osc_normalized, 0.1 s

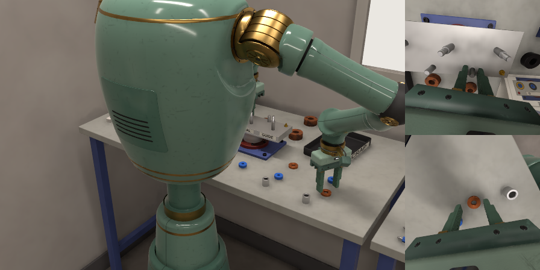R 300 -314 31, 0 0 -100, -87 49 0, 48. L 471 79 110, 0 0 -100, 15 99 0, 22. Base. Camera -816 -722 798, 70 55 -46, 61 -79 -3

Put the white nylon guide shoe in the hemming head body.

[0.000, 0.000, 0.000, 0.000, 0.000, 0.000, 0.12, 0.002, 0.005, 0.048, 0.000, 0.000, 0.000, 0.32, 0.000, 0.000, 0.000]
